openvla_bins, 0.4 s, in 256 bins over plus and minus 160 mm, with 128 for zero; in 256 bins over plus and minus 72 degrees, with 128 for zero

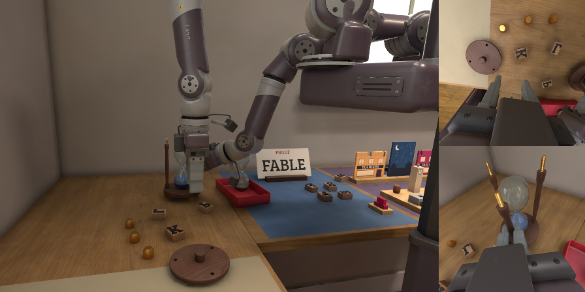R -88 76 891, -78 39 49, 47 -16 87, 12. L -58 85 641, -3 98 22, -22 -22 95, 45. Base. Camera 365, 3 -98 -21

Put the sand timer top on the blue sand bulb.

128 128 128 128 128 128 0 140 188 82 128 129 128 123 128 128 128
